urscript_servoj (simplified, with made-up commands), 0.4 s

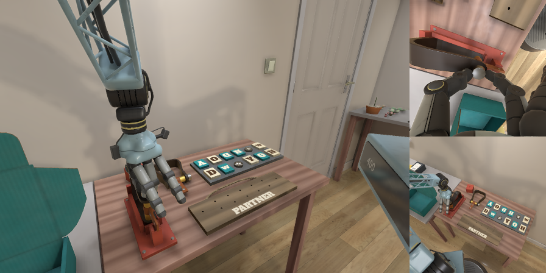R joints -43 59 -59 111 66 53 149, 674 -5 153, 0 0 -100, -94 35 0, 23, tips 0 -22 176, 30 126 156, 0 24 181, -30 126 155. Torso joints 572. Camera 335 353 497, 36 -85 -38, -92 -38 -2
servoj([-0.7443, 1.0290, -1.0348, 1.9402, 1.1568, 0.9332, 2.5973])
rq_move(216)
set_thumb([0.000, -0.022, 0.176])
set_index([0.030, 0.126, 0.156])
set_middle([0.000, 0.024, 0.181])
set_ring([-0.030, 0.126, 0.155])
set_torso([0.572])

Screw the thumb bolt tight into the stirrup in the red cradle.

servoj([-0.7537, 1.0480, -1.0539, 1.9367, 1.1749, 0.9539, 2.7783])
rq_move(242)
set_thumb([0.000, -0.009, 0.171])
set_index([0.030, 0.125, 0.156])
set_middle([0.000, 0.009, 0.177])
set_ring([-0.030, 0.127, 0.156])
